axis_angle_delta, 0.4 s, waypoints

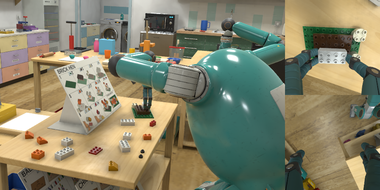R 248 -462 943, 0 1 -100, 0 100 1, 126, tips 0 -75 146, 12 74 147, -12 74 147. L 489 -108 772, 0 0 -100, 71 -71 0, 58, tips 0 37 145, 12 -38 146, -12 -38 146. Base. Camera -402 1117 1251, 58 -77 -28, -79 -61 5

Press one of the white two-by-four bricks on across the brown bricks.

left position: 0.0 0.2 -0.5; gripper: 4.3; thumb: 0.0 -2.5 -0.6; index: 0.0 2.0 -0.4; middle: 0.0 2.0 -0.4
base: 0.0 0.0 0.0
